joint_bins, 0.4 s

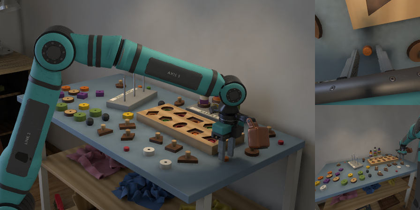R joints 15 14 95 0 71 50, 758 -181 842, 0 1 -100, 90 43 0, 36. Camera 119 -1397 1512, 29 89 -34, 95 -31 1

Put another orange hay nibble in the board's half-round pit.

128 128 128 128 128 128 37
